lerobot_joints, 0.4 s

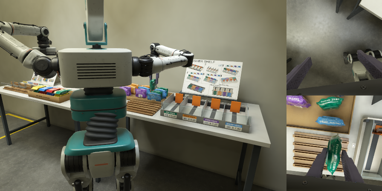R joints 99 70 -87 99 -86 100 68, 444 -398 201, 1 0 -100, -62 -78 -1, 40. L joints -23 125 35 107 123 -88 34, 396 332 292, 0 0 -100, 0 -100 0, 128. Torso joints 359. Base. Camera -916 -37 531, 93 -19 -30, -20 -98 2
{"right_j1.pos": 98.7, "right_j2.pos": 69.7, "right_j3.pos": -86.9, "right_j4.pos": 98.5, "right_j5.pos": -85.5, "right_j6.pos": 100.0, "right_j7.pos": 68.0, "right_grip.pos": 31, "left_j1.pos": -22.6, "left_j2.pos": 125.5, "left_j3.pos": 35.3, "left_j4.pos": 107.1, "left_j5.pos": 123.3, "left_j6.pos": -87.5, "left_j7.pos": 34.2, "left_grip.pos": 100, "t1.pos": 358.9, "forward.pos": 0.0, "left.pos": 0.0, "turn_left.pos": 0.0}

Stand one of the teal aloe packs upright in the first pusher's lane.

{"right_j1.pos": 98.1, "right_j2.pos": 81.8, "right_j3.pos": -84.4, "right_j4.pos": 108.4, "right_j5.pos": -84.6, "right_j6.pos": 102.3, "right_j7.pos": 35.8, "right_grip.pos": 30, "left_j1.pos": -22.5, "left_j2.pos": 125.5, "left_j3.pos": 35.2, "left_j4.pos": 107.2, "left_j5.pos": 123.2, "left_j6.pos": -87.5, "left_j7.pos": 34.2, "left_grip.pos": 100, "t1.pos": 359.1, "forward.pos": 0.1, "left.pos": 0.0, "turn_left.pos": 0.0}
